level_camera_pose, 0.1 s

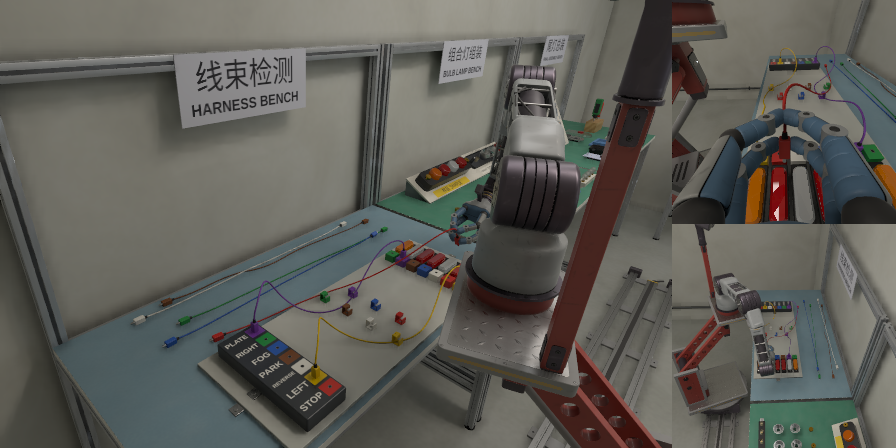R 371 569 1116, -64 34 -69, -73 0 68, 0, tips 19 -4 146, 18 5 145, -18 12 146, -18 -11 146. Base. Camera 1527, 1 44 90, 100 -3 0
R593642529436534431427500568000t500500500i500500500m500500500r500500500 B500500500

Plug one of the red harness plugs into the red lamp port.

R590651522433517428427500568000t500542463i500448444m500446448r500553448
